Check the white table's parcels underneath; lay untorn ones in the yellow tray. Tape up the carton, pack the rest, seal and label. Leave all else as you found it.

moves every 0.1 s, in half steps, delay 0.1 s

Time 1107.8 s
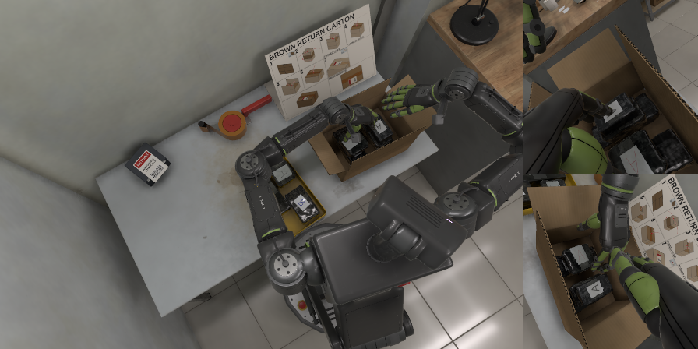C573 R604790378525596486416529546028t555604574i527641600m505653602r483645597l460623585e671767340 L568819381505599488410500456092t515508624i520403627m504399625r487398622l472399604e480775335

L499388497
L499402497
L499428497
L498456499
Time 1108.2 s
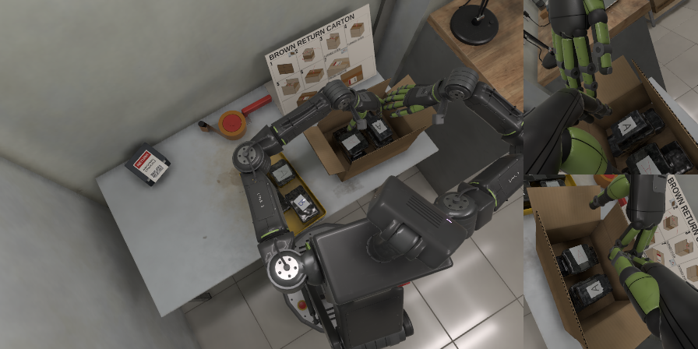C573 R604790378525596486416529546028t555604574i527641600m504653602r483645597l460623585e671768340 L568795381505599488410500456092t515508624i520403627m504399626r487398622l472399604e480763337

L498480499
Ri500503496
hold
hold
hold
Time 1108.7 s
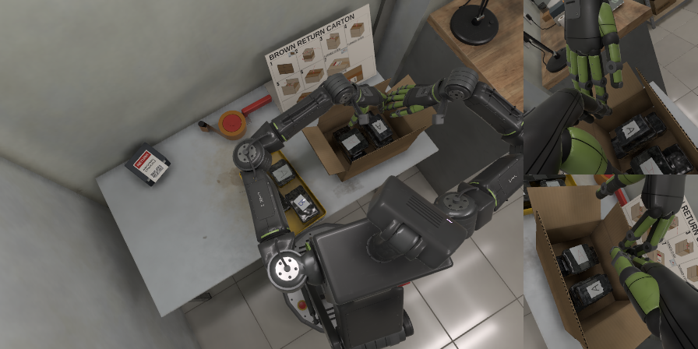C573 R604790378525596486416529546028t555604574i527641600m505653602r483645597l460623585e671768340 L568790381505599488410499456092t515508624i520403627m504399626r487398622l472399604e481760338

hold
L496498495
Ri500502497
Ri500503496
hold
Ri500503496
Li501494498
Lt515490502i501486495m500496500r500499500
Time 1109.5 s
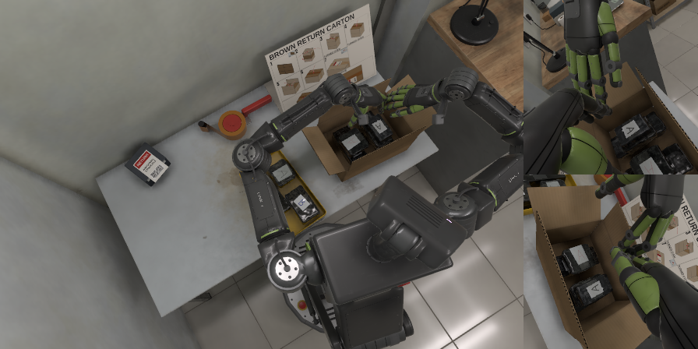C573 R604790378525596486416529546028t555604574i526641600m505653602r483645597l460623585e671768340 L567790381505599488410499456092t515508624i520403627m504399626r487398622l472399604e481760338

Lt545464496i503472487m500482498r500491498l499498499
Lt558435479i504463478m500464489r499484495l496492495
Lt539417459i505463474m500456479r496467484l492486490
Ri505505493 Lt499422454m501465479r496470483l490482483
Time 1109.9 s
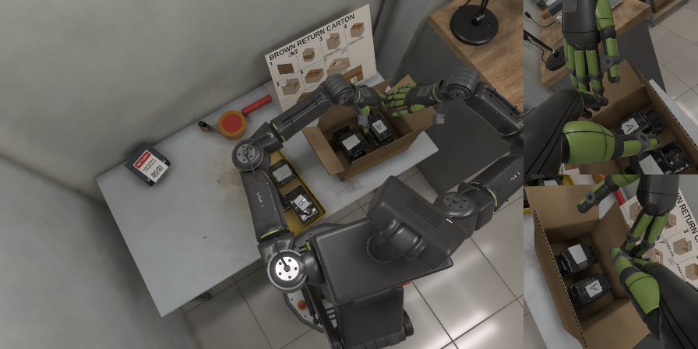C573 R605790378525596486417529548027t555604574i520638603m503653602r483645597l460623585e671767340 L566791381504599487410498456067t571462614i523382619m503377623r487386618l469394601e480760338

Ri510507492 Li503479481m502475482l493487487
Ri508508490m504501500 Lt482477486m504481483r500490491
Ri513508490 Lt490493496i501485484m504483483r501493493l498497496
Rt499501500i510508489 Lt496497498i501485483m504485483r502494494
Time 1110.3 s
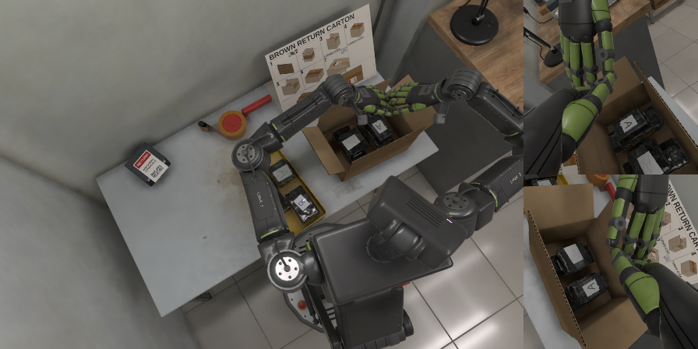C573 R605789379524596487418527550027t554604574i518638603m497653602r483645597l460623585e672767339 L566792381503599486410496456022t561399575i527369610m503356611r481360603l461378586e480760337

Ri513506490m509501500 Lt496498499i498486483m504486484r503494493 B498496502
Rt501500499m510501500 Lt495497499i498486483m504487484r504494493 B494488504
Rt503499499i512505491m512501499 Lt494498500i497487483m503489486r505494493 B490478507
Ri512507489m513501499 Lt495499501i497488483m503489486r505494492 B487469509
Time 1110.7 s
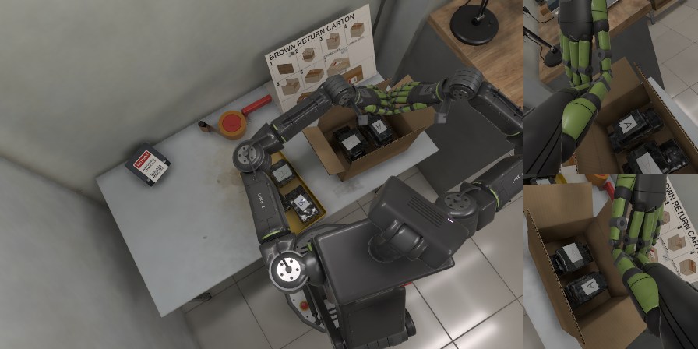C573 R607789379524596487418527551027t553605574i522640598m496654601r483645597l460623585e675766339 L567792380504599486411497455024t556396574i528362603m504351607r480356599l460377585e482760337

Ri513508488m514500499 Lt499500501i497489483m503488485r505495493 B484462512
Ri514508488m515500500 Lt502501500i497489483m503488485r505495493 B482456514
Ri514506492m516498502 Li497490484m503488485r505498497 B480452516
Ri515505493m514498502 Li497488483m503489485r505499498 B478449517
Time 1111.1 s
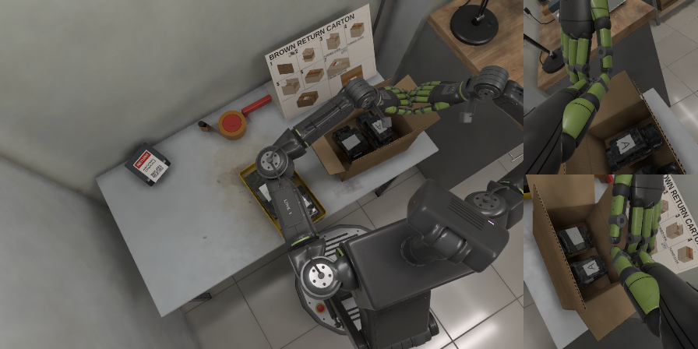C573 R624789379523596487417527549030t556604574i523642595m499656599r483645597l460623585e690766340 L583792379504599486413497451025t554396574i527363602m504348603r481351592l460377585e497761332

Ri515505494m515496504 Lt501500500i497487483m503489485 B477447517
Ri516505493m516497503 Li496486482r505502502 B477446517
Ri516506492m516497503 Li496484481m503492489r505503503 B478447517
Ri516507490m517496503 Li496483480m503491487r505503504 B479450516
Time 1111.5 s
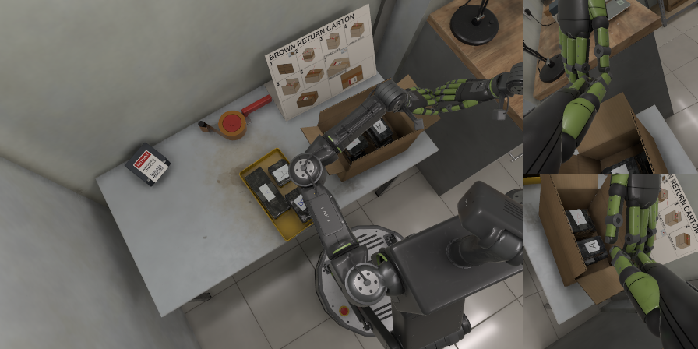C573 R643789380523597488415526545029t556604574i525641597m502655600r483645597l460623585e711766345 L602792377505599487415497447026t556396574i527365602m504346602r482351592l460377585e518761327

Rm516496503 Lt501500500i496483479m503490485r505504505 B480455514
Ri515506491m516496504 Lr505503504 B483460512
Rm516498502 Li495484480r505505506 B486467511
Ri513505492m515497503 Li495484479r505505506 B489475508
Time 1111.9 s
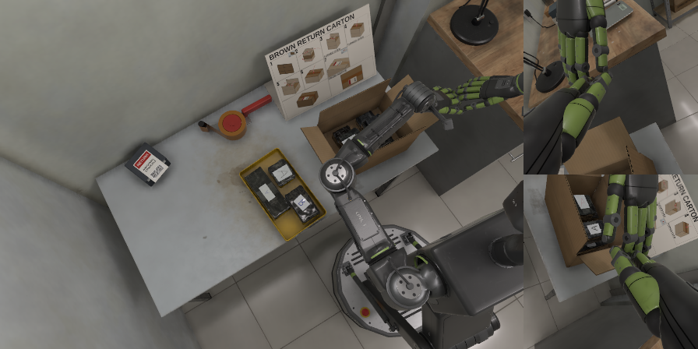C573 R659789382524597489413526542029t556604574i528642598m504654601r483645597l460623585e729766350 L618792377505599487417497444027t557396574i528363601m505346601r482352593l460377585e537761322

Ri512506491m515496503 Lt499500500i494484479m503492487r505505507 B493484505
Lr505505507 B497493502
Ri512507490m515496503 Li493484478m502492488
Ri511508489 Li493483477m502493489r505504505
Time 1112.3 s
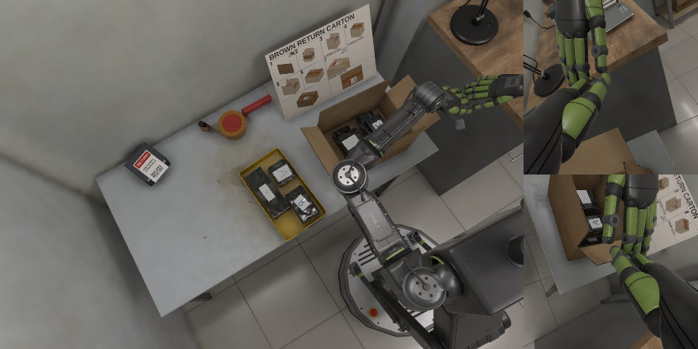C573 R664789383524597489412526541028t556604574i528641599m504653602r483645597l460623585e735767353 L623792377504599487418496443027t556396574i528362601m505346602r482353595l460377585e545761321

Lm502493489r505504505
Ri511508488m515497502 Li492483475m502491484
Ri510507489 Li491483474m502493489r505504505
Ri509508489m515498501 Li491482473m502490483r505505505
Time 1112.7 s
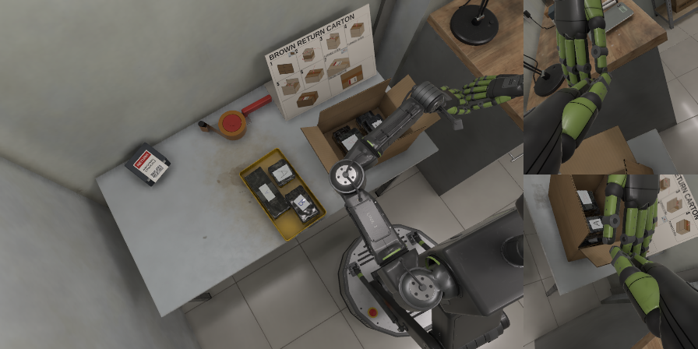C573 R663789383524596489413527540028t556604574i529642599m504653603r483645597l460623585e736766352 L623792377504599487418496444027t556396574i528362602m505347603r482354596l460377585e545761321

Ri509508487 Lm502493488
Ri509509486 Li490481471m502490483r506505505
Ri509510486m515498500 Li490482470m502494489
Ri508510486 Li490482470m502492484
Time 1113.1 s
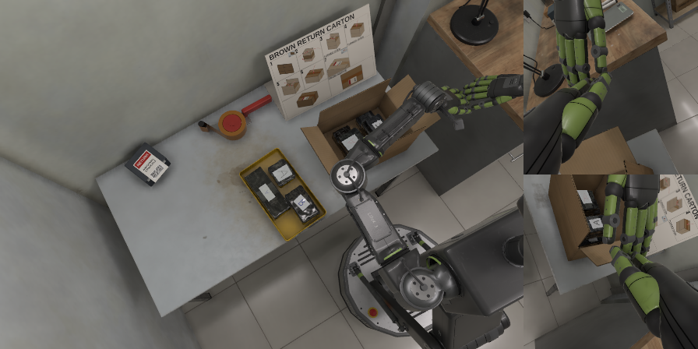C573 R664789383524596489413527540029t556604574i528641599m504653602r483645597l460623585e736766352 L623792377504599487417496444028t556396574i528359600m504346602r482354596l460377585e545761321

R486516480i508509486e485520514 L516488505i489483470m502495490e511508504
R486530480i508508487e485534514 L518504506i489482467m503493486r506506507e511522504
R486546480m515497502e485548514 L519518504i490483468m503491485e511534504
R484552479i509505491e484554516 L516522505i490483469m503490485e510540506
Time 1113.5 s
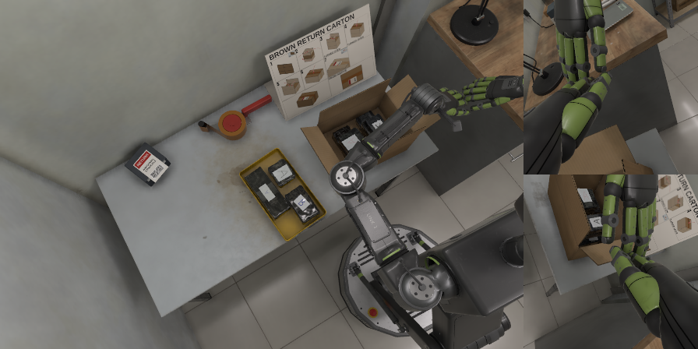C573 R664792383524596489413526541030t556604574i527645596m504653602r483645597l460623585e736768352 L623796377504599488418496443028t556396574i527358598m504349601r482354596l460377585e545763321

R484548479i509505492e481554517 L516518505i491484469m504490487e510538506
R484536479e481542517 L516504505r506507508e512524507
Ri509505491e484524516 Lr507508509
Ri509506489 Li491483468m504490489
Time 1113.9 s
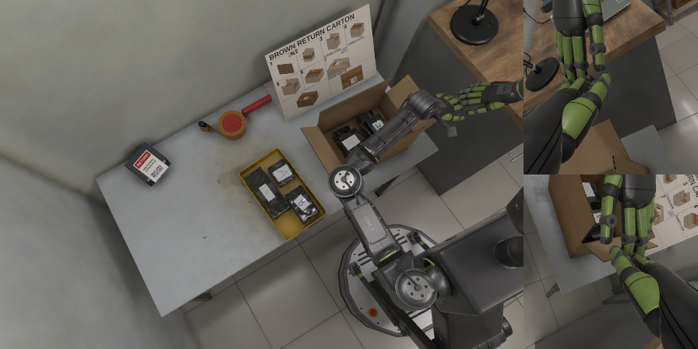C573 R664799383523597489413526541029t556604574i526644597m504652603r483645597l460623585e736777352 L623803377504599487418496443028t556396574i526358597m504348600r482353595l460377585e545772321

Rm515498501 L518478506i491483469
Ri510507487m516499500 Li491483470m504490490
R486512480i509505491 Li490485472
R483510481497482494500i510507486m516500499 L513476505501496491500i490486475r507509509
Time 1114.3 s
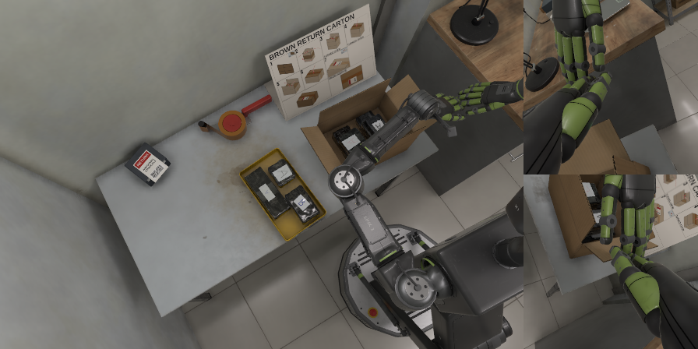C573 R664799383524597489413526541029t556604574i527644597m504652603r483645597l460623585e736777352 L623803377504599487418496444030t556396574i527356597m504346600r482353595l460377585e545772321

R479504485490490497500i509505491 L500472504495486488500m505492490
R475498492486498501500i509507485 L482466503489476484500i489486475m505492490r508509509
R470490499479512504500i507505490m515499500 L458460501482462480500m504492490r508511510
R467484504474524508500i505506487m512497502 L436458499477448477500
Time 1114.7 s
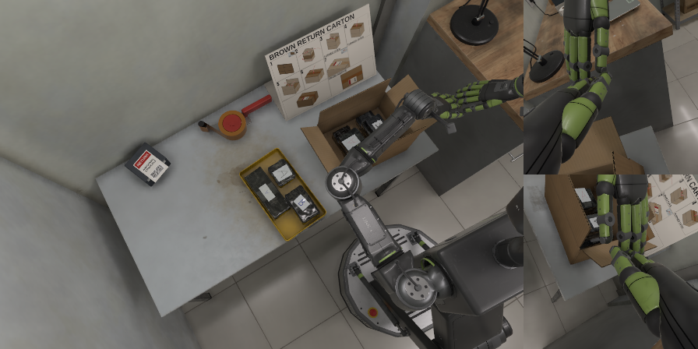C573 R660798383519596481414526545032t556604574i534644594m511658596r483645597l460623585e734778354 L620800376511598481424496435031t556396574i529357597m507345600r482353594l460377585e543772320

R471482510473532507500i498506491m506495506 L422460498472440477500i486487475m500496494r508511511e437494461
R482482515469538505500i492506493m500491514 L408462502469436477500m500499499r497498498e432492453
R485478517470542508500i485502502m497489516 L403462499470432476500i483492482m499501502r494494495
R475474515471542510500i492494511m489498504 L420468485470438476500i500502505m497505507r494493494
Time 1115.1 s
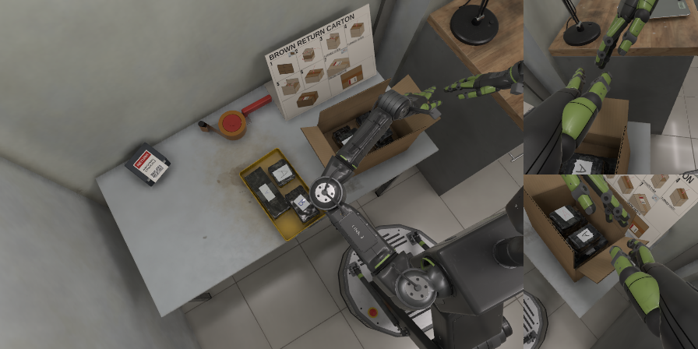C573 R653793386504591458426531560033t556604574i534651583m519653601r483645597l460623585e727780360 L605792375534589470453489413040t556396574i518344574m508339592r487362604l460377585e532770313

R472478516472542509500i494494512m491501500 L423476485468442479500i505506514
R471482518472542509500i496494511m491501499 L425478486468446479500i505507514m498506507r499497497
R473486519470542508500i498496506m495501499 L425484486468448479500i506509514m499504505
R474490517470542508500i499498503 L426488484469448482500i505507510
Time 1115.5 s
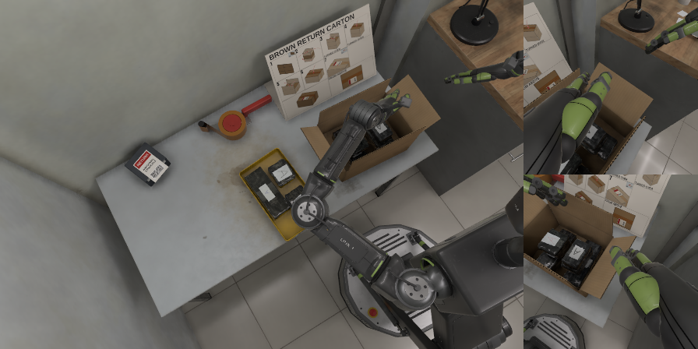C573 R646789390482579441446542573029t556604574i527645595m507650606r483645597l460623585e722780363 L589787372561574472489472405034t556396574i523350588m505345600r483356598l460377585e520770302

R472492516471542506500m498501499 L427488482469448482500i503505507
R471492513471542506500m499501499 L427488482469448482500e467492450
R471492513469542505500m500501498 L427488482469448482500e469490449
R473494514470542503500 L427488482469448482500e473488451
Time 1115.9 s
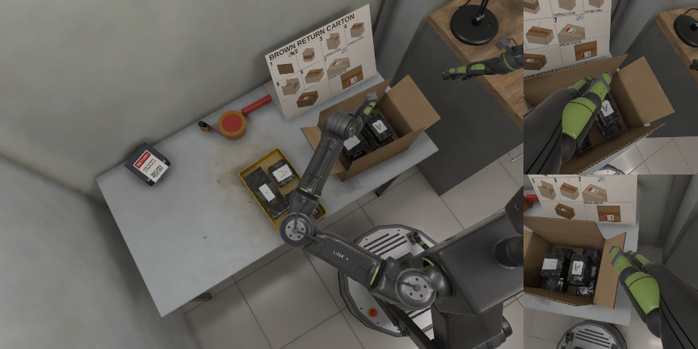C573 R639787394458563434468557575028t556604574i527644597m504651606r483645597l460623585e719782365 L574784369580558484520450416030t556396574i527356596m504347602r483355598l460377585e511770290

R472498516470542503500m500503496 L430494482469450482500
R471502513468540502500 L430498482469450482500
R471506513468540502500 L430500482470448480500
R471510513468542502500 L430504482469448482500
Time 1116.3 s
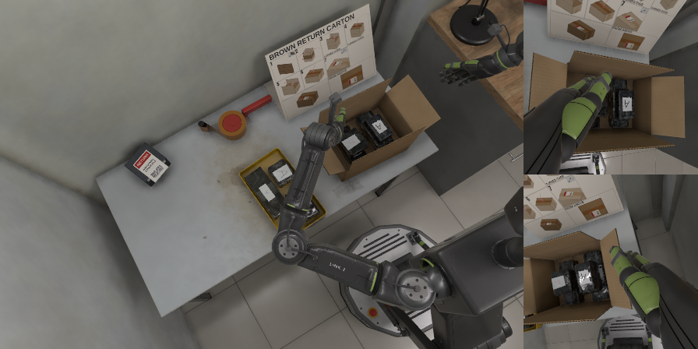C573 R632787397437547438490574566028t556604574i527644597m504650606r483645597l460623585e716783366 L559783367589544506540428443030t556396574i527356597m504347602r483355598l460377585e506768279

R471510513468542502500 L431506480469450482500
R472510512469540501500 L432504481469450482500
R473514510470538499500 L434506482469450482500
R476524509472534500500 L440516483472454484500
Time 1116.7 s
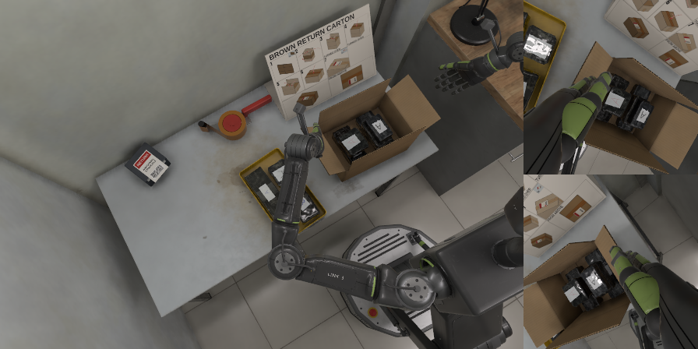C573 R625789401419533451507588547028t556604574i527644597m504651606r483645597l460623585e714785367 L543784364588535532543412479030t556396574i527356597m504347602r483355598l460377585e503768270

R484550507481522500500 L457544486481466489500
R494566503491512499500 L473564491488480493500e496512479
R498560499 L490564494493490496500e498514487
R501542498500502500500 L499548497
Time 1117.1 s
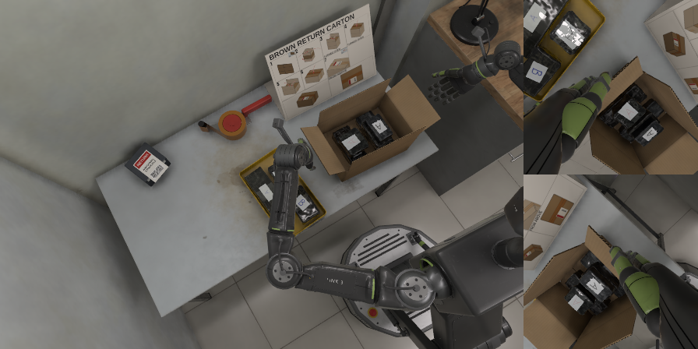C573 R622800403413528460514593534028t556604574i527644597m504651606r483645597l460623585e714790366 L534794362582533547538407500030t556396574i527356597m504347602r483355598l460377585e502769264

R501522498 L504526498
L501504498
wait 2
L501498498
hold
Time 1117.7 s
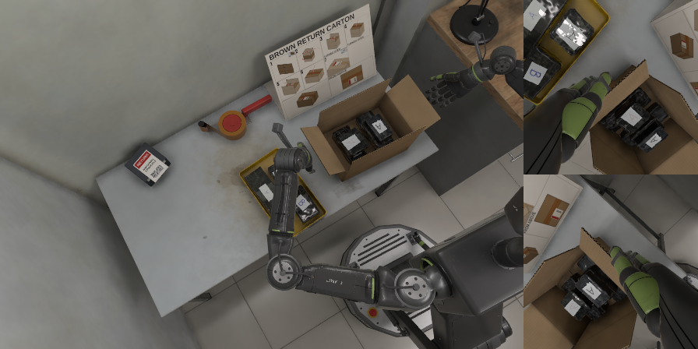C573 R622805403413528460514593534028t556604574i527644597m504651606r483645597l460623585e715792364 L534799362581534547538407501030t556396574i527356597m504347602r483355598l460377585e502771263

L503498499
hold
L503498499
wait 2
R505496508496506495500 L492510498502502497500
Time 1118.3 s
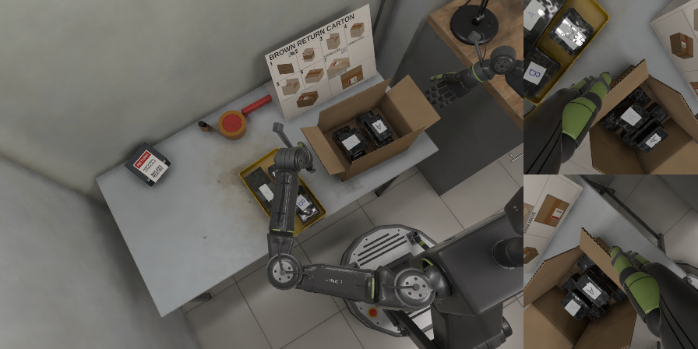C573 R622805403413528460514593534028t556604574i527644597m504651606r483645597l460623585e715792364 L535799362581534547538407501030t556396574i527356597m504347602r483355598l460377585e502771263

R504492514492510490500 L489520498503504495500
R481488500492508493500 L509510508
R458484485495504497500 L538492518501502498500
R450476475 L554474523
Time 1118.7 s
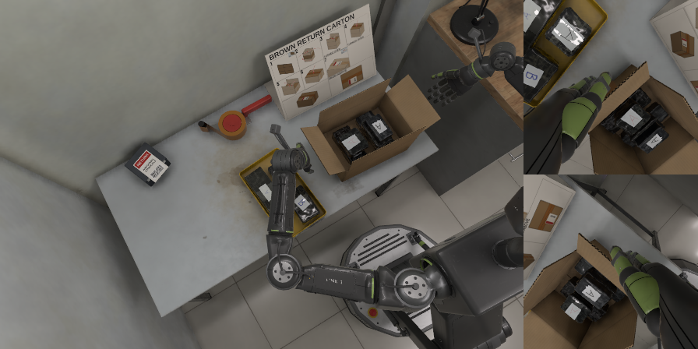C573 R620803404412530463520594529028t556604574i527644597m504651606r483645597l460623585e712790366 L534802363583531546535407499030t556396574i527356597m504347602r483355598l460377585e502773264

R449466472 L556464524501500498500
R446474470499498506500 L556470524503500495500i500499499
R444488469494498515500m500503496 L559484526507502488500
R447508471488496523500 L559506526512504477500
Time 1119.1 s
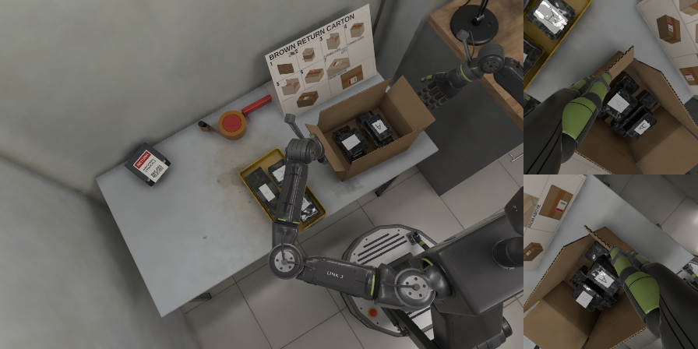C573 R609798399412529463519594528029t556604574i527644597m504651605r483645597l460623585e704790370 L546796369584529546534406498031t556396574i527355595m504347602r483355597l460377585e503772271

R454526475487494530500m500502496 L551524521514506469500
R470546484486494531500m500502496 L535544511514506469500
R486558492486494527500m500502495e506550474 L516556505514504473500i500500499e509552489
R498556496491496520500 L501552498509502480500e505540487
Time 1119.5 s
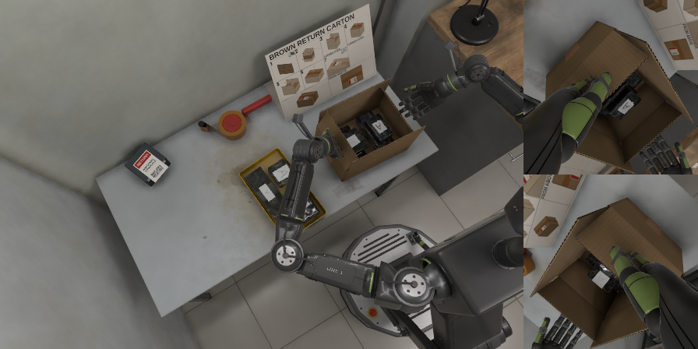C573 R599802394410508458500598520029t556604574i527644597m505652604r483645597l460623585e702799367 L557800374589509544515402488031t556396574i527355596m505346601r483355597l460377585e505780273

R501546498495498513500 L489534491507502488500i500501500
R500530500m499502496 L467498478508504495500i500501501
R500514500m498504494 L448466467510510503500m498496496
R501506498 L457462458524522514500m499496496
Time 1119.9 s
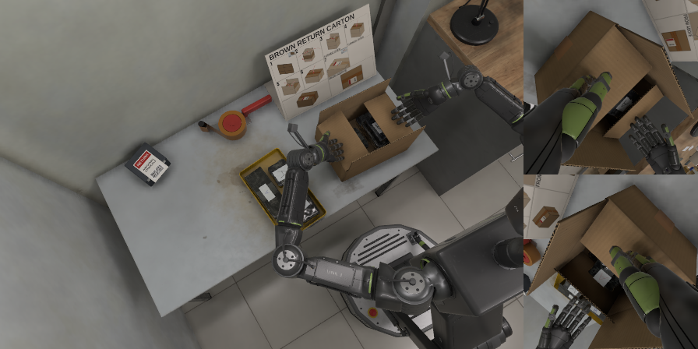C573 R599811394410497456489598515028t556604574i527644597m505650604r483645597l460623585e702805363 L554805372591497542506402481028t556396574i527356596m505350606r483355597l460377585e505786270

Rm499506493 L478472455540534526500
Rm499505496 L491484453548542533500m500500499
Rm499506494 L496486456551546535500
Rm499505496 L497490459552546533500
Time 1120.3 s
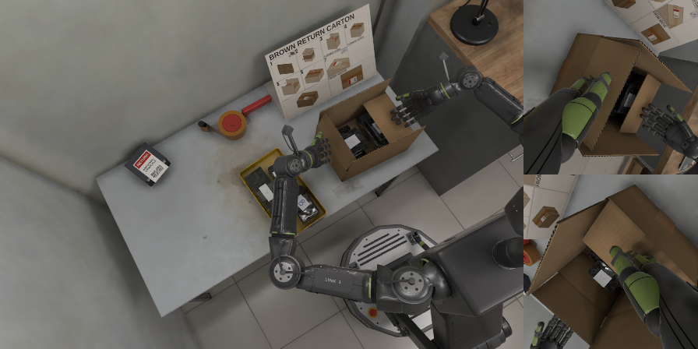C573 R598811393410497456489598515028t556604574i527644597m504650602r483645597l460623585e702805363 L548800362598506521515412454030t556396574i527356596m504346602r483355597l460377585e504784263

L496496460552546533500
R504504500498500499500m499504497 L492510467553546536500e498500487
L489522475553546536500
Rm499504496 L486526480551544535500
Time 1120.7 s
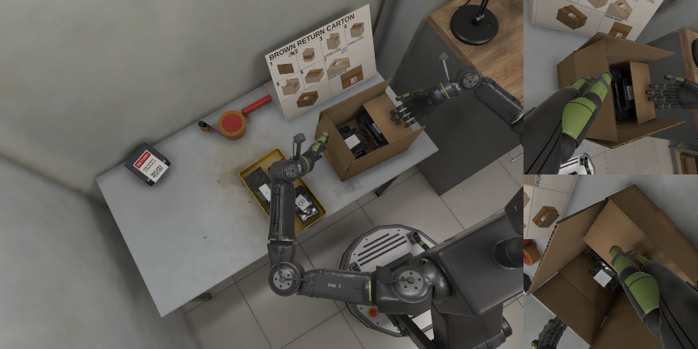C573 R598811394410496456489598514029t556604574i527644597m505651603r483645597l460623585e702806363 L546801352595530493513442420030t556396574i527356596m504347602r483355597l460377585e503785259

Rm499504497 L486530480551544535500
L487530478551546535500
R504502498m499505495 L488530481552546533500
Rm499505494 L487528499552546533500
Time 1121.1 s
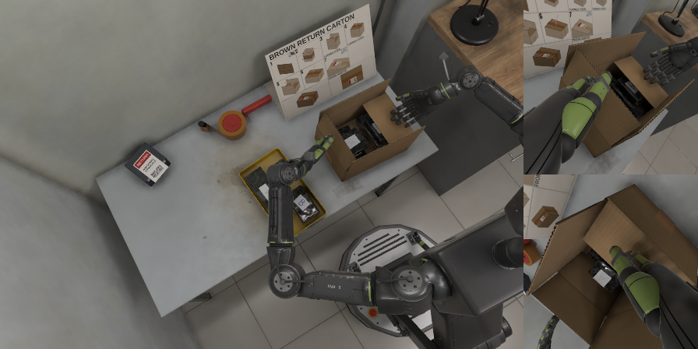C573 R598811394410496456489598514029t556604574i527644597m505652604r483645597l460623585e702806363 L542809348578559481493478403030t556396574i527356596m504347602r483355597l460377585e504788258

Rm498505493 L487526518553546536500
Rm498505493 L489524535553544536500
L490524545551544535500e512512547
Rm498506493 L490522548551546535500
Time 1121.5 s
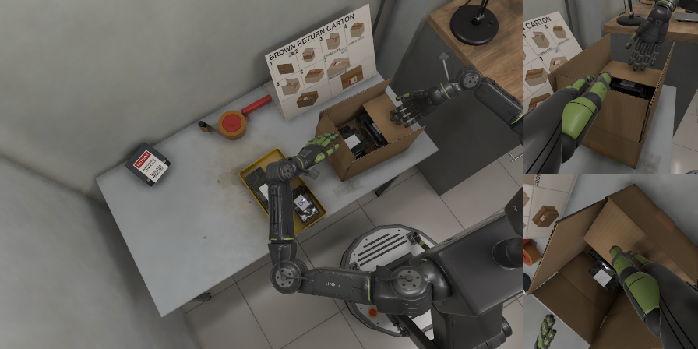C573 R598811393410496456489598514029t556604574i527644597m505652603r483645597l460623585e702806363 L538816351553584487461511409030t556396574i527356596m504347602r483355597l460377585e506792262

L490524548551544535500
L496530551549542531500
Rm498506492 L506538552544540524500
L529552561531532507500
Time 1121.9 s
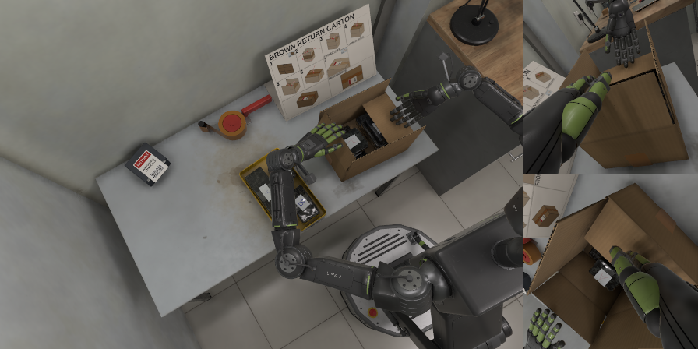C573 R598811393410496456489598514030t556604574i527644597m505653603r483645597l460623585e702806363 L535823363529595508429527435030t556396574i527356596m504347602r483355597l460377585e509795273

Rm498506491 L552562570518524492500
Rm498505492 L573562569512516488500l500500501
Rm498505493 L584560562508510486500i500501501r498501502
Rm498506492 L596552554508504486500e559528553
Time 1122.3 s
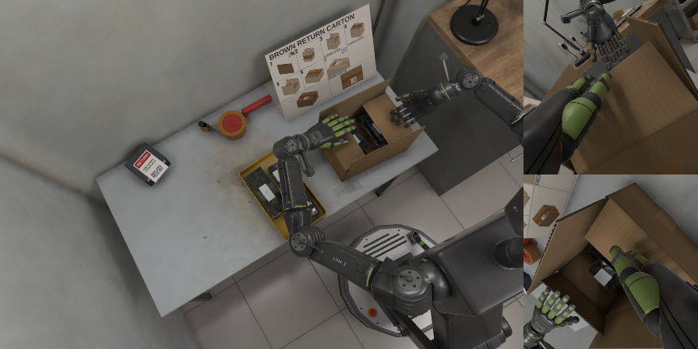C573 R598811393410496456488598514030t556604574i527644597m504653603r483645597l460623585e702806363 L545835378533593518419538455030t556396574i527356596m504347602r483355597l460377585e520803288

Rm498505493 L596548545506500490500l500501501e554524541
Rm498506491 L577544531503500495500t499500501r500499499l500499499
R504502500 L549546520r500499498
R506496501m498505492 L523542509l500499498
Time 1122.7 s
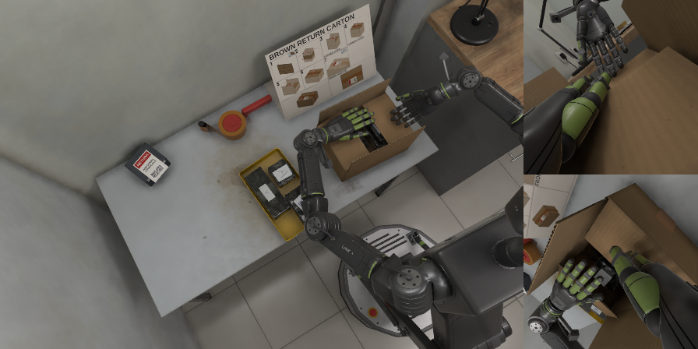C573 R598811393410496456489598514030t556604574i527644597m504653602r483645597l460623585e702806363 L565846389542588521422547459029t556396574i527357597m504347602r482355597l460378586e532808298

R511482502501500498500 L506536501l500499499
R521450503504498498500m499504494 L501522498r500499498l500500499
R527422505505496499500m501500501 L499512497r500499499l500501501
R519442504503496499500m502496506
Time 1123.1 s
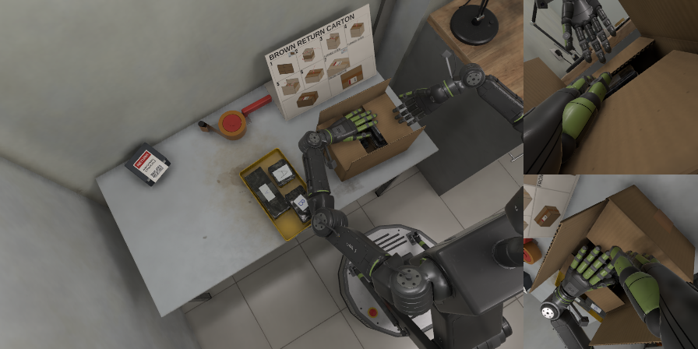C573 R601807394410497456489598515032t556604574i527644597m502658595r483645597l460623585e704803364 L567854390542588521422547459030t555396575i527357597m504347601r482355598l460376584e537810300

R506480501m502497505 Lr500499498
Rm501497505 Li500501501m500501502r500499498
hold
R501494494504496500500 Lt500499499i499500501m501501502r500499498
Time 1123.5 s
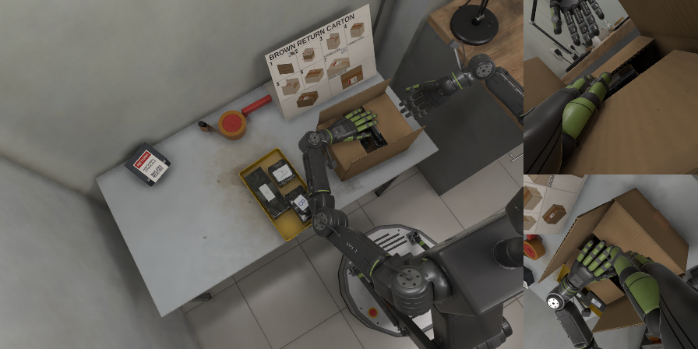C573 R603799395411498454489598516031t556604574i527644597m504655600r483645597l460623585e704800365 L567854390541589522421546459030t555396575i527357596m504346601r482355598l460377585e537810300

R510478478519478500500m500500499
R520460458534460497500m500501498 Lm501501501r500499497
R523458446544448496500 Lt501500500m500500499r500499497
R522462439549442496500m500501498 Lm500500499r499498496
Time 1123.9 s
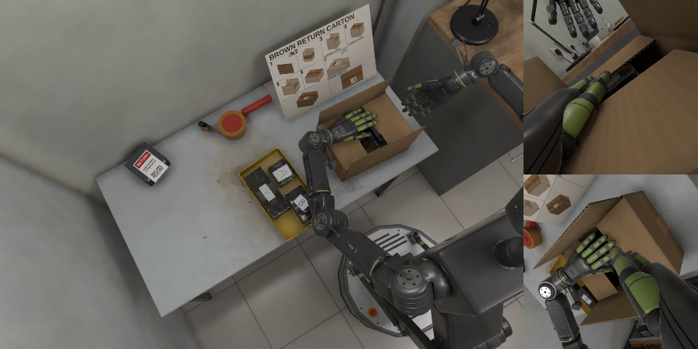C573 R606795390420505441486595527029t556604574i527644597m504653603r483645597l460623585e704797367 L567854390541589522421546459029t556396574i526356597m505346602r483356599l460377585e537810300

R520462435550440497500m500501498 Lt499500501m500501501r499497494
R518462434550440497500m500502497 Lm500500501r499497493
R517468436549440496500 Lt501501501m500501501r499496493
R515478439549442496500m500503496 Lt499500500i501500500m500501501r500498496
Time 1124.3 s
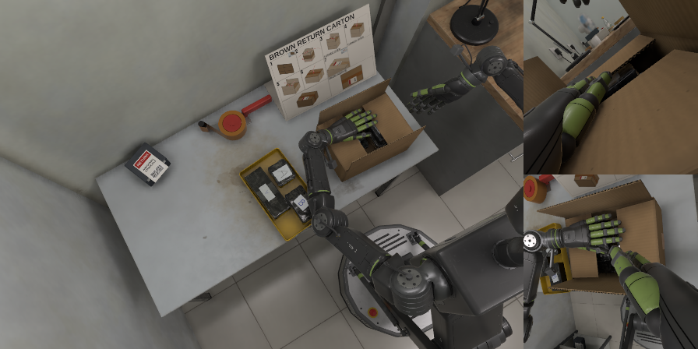C573 R612788376452534419470581551028t556604574i527644597m504651606r483645597l460623585e701791370 L567854390541589522421546459030t556396574i526356597m505346601r482353596l460377585e537810300

R509496445550442497500e487464513 Lt500500501r500502503
R504512449549440496500e488468512 Lr500502504
R502520453549442496500e487470511 L500502496501500498500i500501500r500503505
R501524452549442496500e492468509 Lt501500499m499502502
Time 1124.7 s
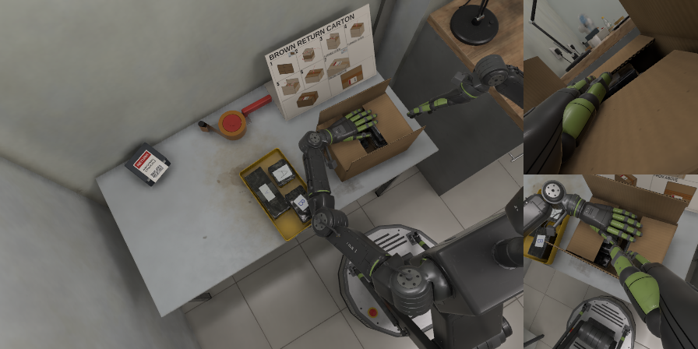C573 R616788364490565424446560559028t556604574i527644597m504651606r483645597l460623585e698783373 L567854390541589522421546459031t556397575i527356596m505346601r482354595l460377585e537810300

R503524448550442497500 Lt501500499i500500499
R504524446550442497500 Lt500500499i500501501m499502502r501500500
R505526447549442496500e482478508 L500504496r500501500
R506530450546444497500e487476506 Lm500502503
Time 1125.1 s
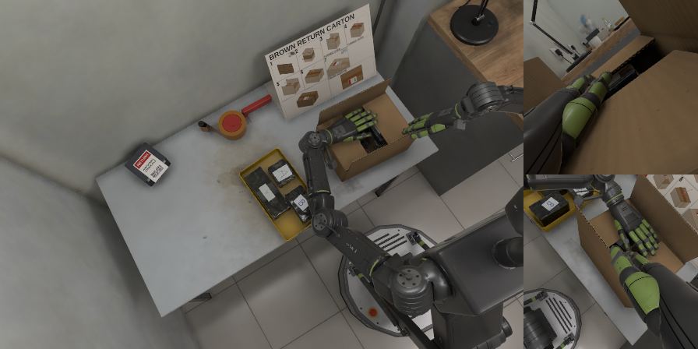C573 R618795354519588456422541548028t556604574i527644597m504651606r483645597l460623585e694779375 L567854390541588522421547459030t556396574i527356596m504346601r482354597l460377585e537810300

R506548459533458499500e493498500 Lt501500500r500501501
R505564473519476500500 Lt502500500i500501502
R504566486509490501500
R502554492 Lt499499500
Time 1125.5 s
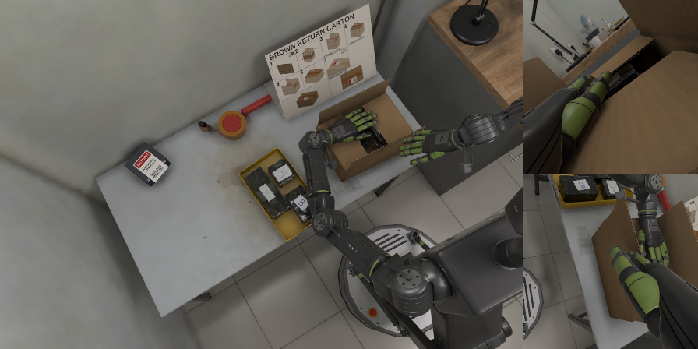C573 R620806347529595488410531530028t556604574i527644597m504651606r483645597l460623585e693778376 L567854390541588522421547459030t557396574i527357596m504346602r482355597l460377585e537810300

R502532497500500500500 Lt499500500
Li501500500
Lt498500500i501500500
Li500500499m500501501
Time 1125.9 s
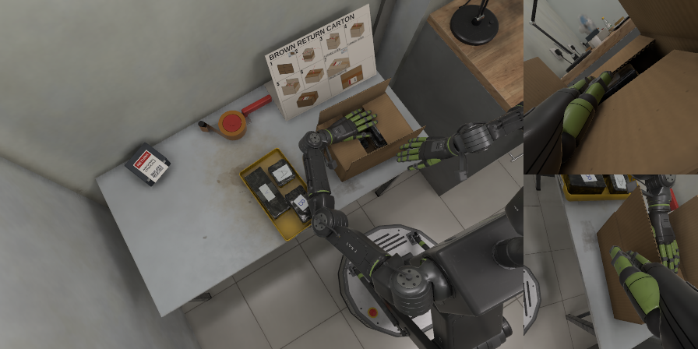C573 R620814346529595490410531529028t556604574i527644597m504651606r483645597l460623585e694782375 L567854390541588522421547459030t558397574i527357597m504347602r482355598l460377585e537810300

R499498502 Li499500500
R492500514 L500508496t500500501
R483502532 L500512496t502501500
R476504549 L500514496t501500500m500502502
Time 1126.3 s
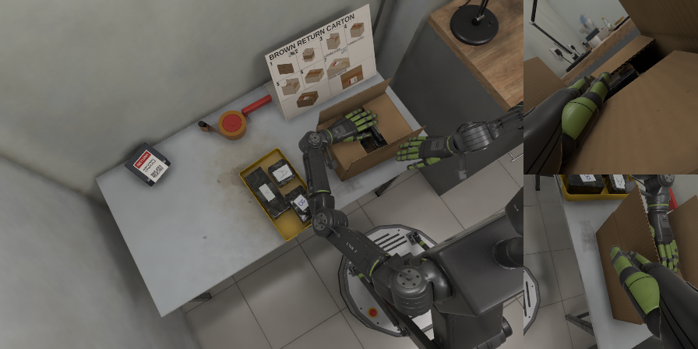C573 R619814348529595490410531530028t556604574i527644597m504651606r483645597l460623585e694782374 L567854390541589522421546459030t555396574i526356597m504346602r482355597l460377585e537810300

R470506559 L500516496t499499500
R470514563
R471522562r497502498 Li501501500
R473534554r496503497 Lt497499500
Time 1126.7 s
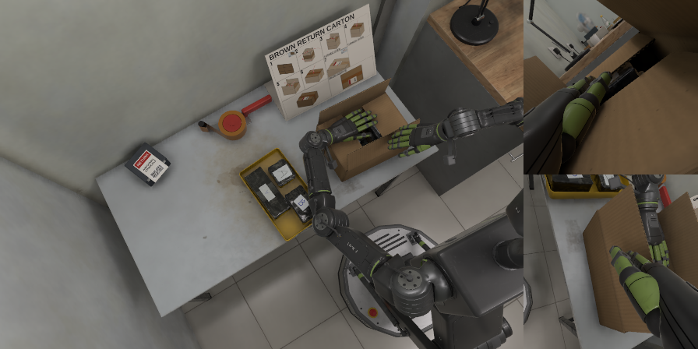C573 R614816360529595490409531529028t556604574i527644597m504651606r486642600l460623585e693783375 L567854390539589522421545459030t556396574i526356597m504346602r482355597l460377585e537810301

R478544545r495504496 L500510496t496499500
R485546529r494505495 L496502495t500500501i500501502
R493538512m500503497r494505495 L487490495t502501500i500500501
R497524501m499503496r497502499 L457478486
